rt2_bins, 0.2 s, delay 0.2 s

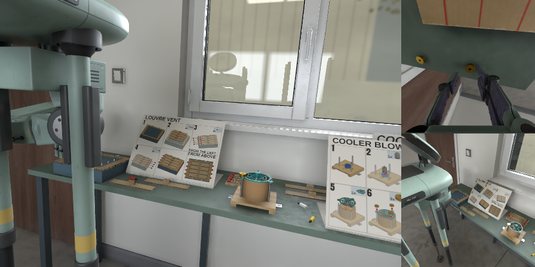R 590 463 792, 22 29 -93, -97 -4 -24, 42. Base. Camera -302 -538 1114, 94 30 -16, 32 -95 6

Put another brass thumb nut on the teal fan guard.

0 130 131 122 107 143 131 165 128 128 128
